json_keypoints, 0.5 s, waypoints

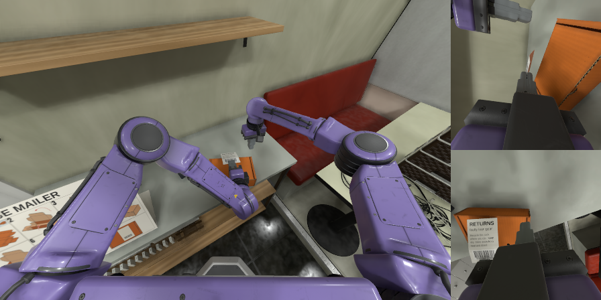R 614 -119 147, 0 0 -100, 28 -96 0, 0. L 504 -25 150, 94 15 -29, -29 -5 -96, 0. Base. Camera 128 1 682, 65 0 -76, 0 -100 0
{"right": {"points": [614.2, -118.7, 266.8, 611.1, -109.4, 146.7, 616.7, -128.6, 146.8]}, "left": {"points": [390.9, -42.6, 185.5, 501.3, -25.7, 140.6, 507.2, -24.6, 159.9]}, "base": [0.0, 0.0, 0.000]}

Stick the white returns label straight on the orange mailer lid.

{"right": {"points": [614.3, -119.3, 266.6, 611.2, -109.7, 146.6, 616.8, -129.2, 146.6]}, "left": {"points": [375.3, -60.1, 173.9, 488.3, -51.1, 133.2, 493.4, -50.6, 152.6]}}
